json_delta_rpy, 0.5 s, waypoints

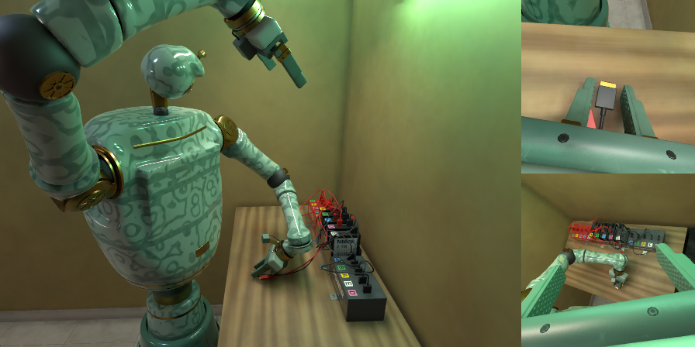R 383 36 692, 23 68 -69, 80 -54 -27, 110. L 206 203 18, -70 -20 -69, -27 96 0, 32. Base. Camera 645 -542 700, -46 82 -34, 88 48 -2

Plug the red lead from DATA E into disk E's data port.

{"right": {"position": {"x": 0.2, "y": 0.0, "z": -0.1}}, "left": {"position": {"x": 0.2, "y": 0.2, "z": -1.7}, "rotation": {"roll": 0.0, "pitch": -0.1, "yaw": 0.0}, "grip": 0.00}}
